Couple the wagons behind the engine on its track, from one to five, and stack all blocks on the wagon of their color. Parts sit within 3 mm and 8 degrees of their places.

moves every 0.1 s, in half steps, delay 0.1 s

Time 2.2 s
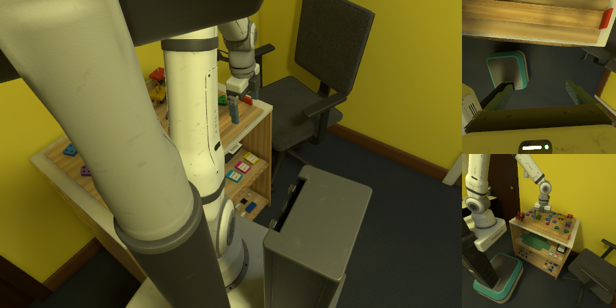C548 R496656431500600500549500587110e481538361

hold
B500500498
B498500492
B496500482
B495500469
R503500500 B494500457
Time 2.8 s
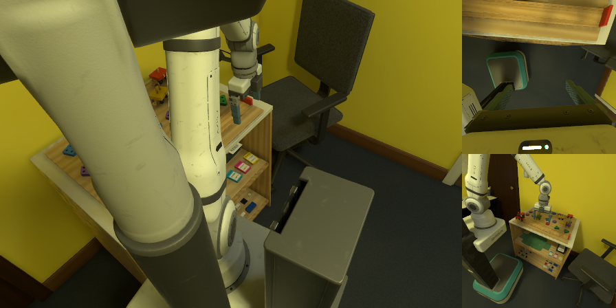C548 R498656430500600500550500586110e483538361

B492500446
R503500500 B490501435
B489501425
B487501416
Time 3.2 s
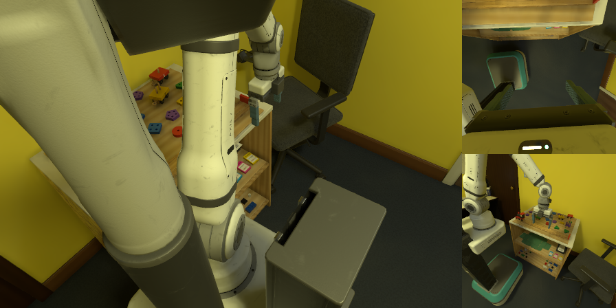C548 R514656426500600500559500580110e490538359

R500500500 B486501406
B486502397
B486501389
R502502501500502500500 B484503386
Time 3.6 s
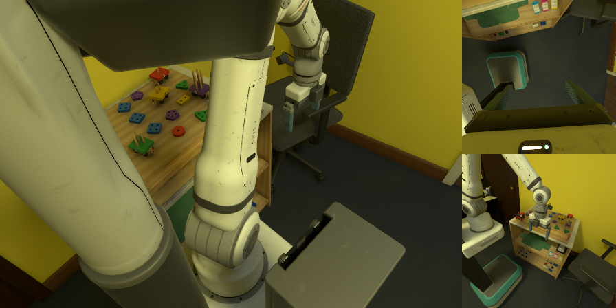C548 R539655416500600500573500568110e502538355

B482505382
B485501382
R502504510 B486502382
B482508391
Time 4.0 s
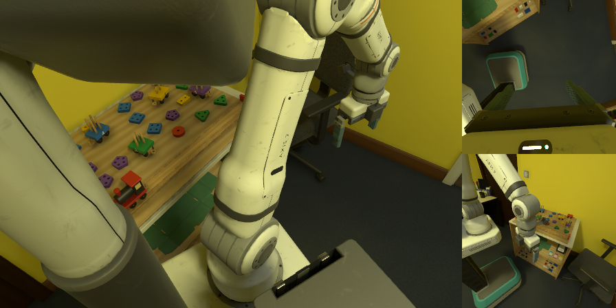C548 R570656397500600500589500546110e518538346

B483505396
B486502399
B483508408
R490492487 B484508416
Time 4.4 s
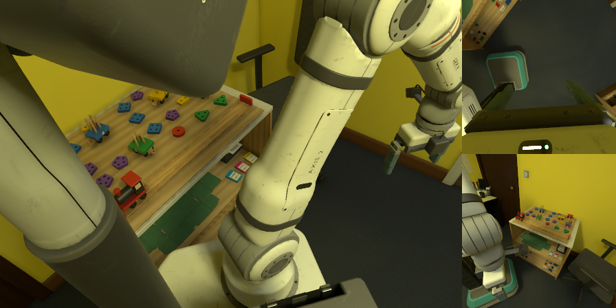C548 R595657368499600499598501520110e531538333

B487503423
R511510514 B487507429
B487509440
B491505447
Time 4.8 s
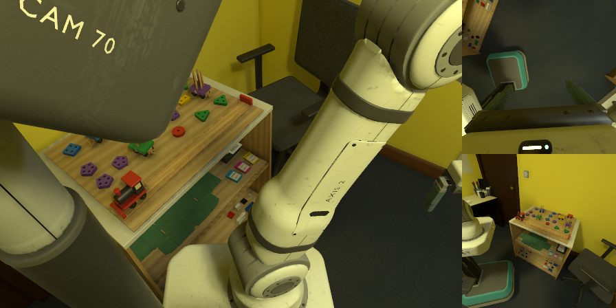C548 R606656340500600500600500500110e538538319

R508506509499498502500 B492506449
B493509459
B496507467
B498507474
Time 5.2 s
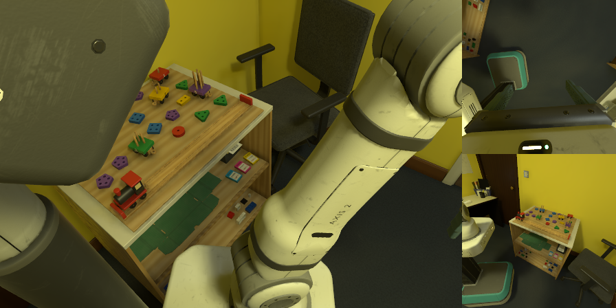C548 R611655323500600500599500489110e542538310

B500508483
R496498499 B502508488
B507508482
B512508470
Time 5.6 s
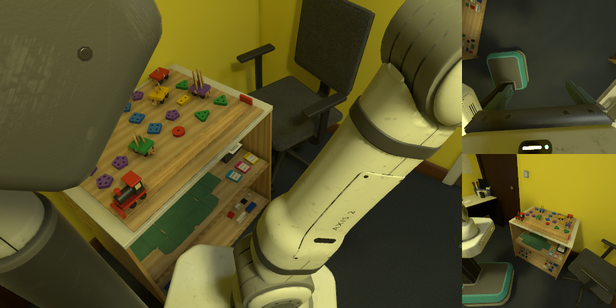C548 R613655319500600500599500486110e543538308

B517508452
R498500499 B522507432
B526506412
R501500498 B530505394
